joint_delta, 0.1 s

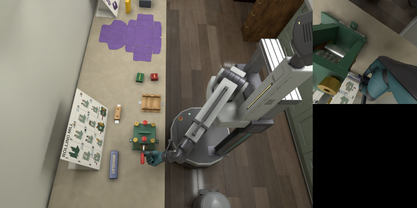R joints -52 80 74 -50 -59 -95, 581 389 113, 98 -19 -3, -1 11 -99, 1, tips 14 33 121, 16 67 123, 7 32 70, -8 29 64, -17 31 56. Torso joints 704. Base. Camera 592 716 1370, -7 -47 -88, -100 3 6

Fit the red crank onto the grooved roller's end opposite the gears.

R500506502514487497499t506532483i506463484m500500500r500500499l501500501 B500500500
